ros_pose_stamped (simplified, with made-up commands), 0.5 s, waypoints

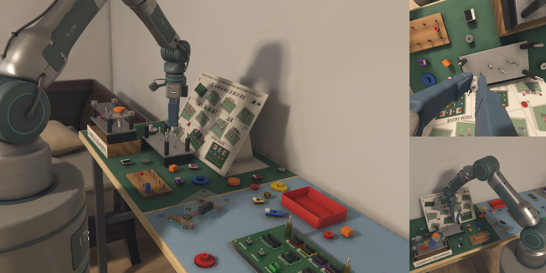R 378 497 932, -1 -2 -100, 10 100 -2, 12. Base. Camera 355 -786 1363, 10 93 -35, 100 -9 5
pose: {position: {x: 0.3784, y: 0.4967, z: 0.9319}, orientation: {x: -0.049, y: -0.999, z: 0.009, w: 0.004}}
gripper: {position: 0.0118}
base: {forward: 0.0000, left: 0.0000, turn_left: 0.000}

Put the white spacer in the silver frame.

pose: {position: {x: 0.3876, y: 0.5135, z: 0.9243}, orientation: {x: -0.049, y: -0.999, z: 0.001, w: 0.001}}
gripper: {position: 0.0086}
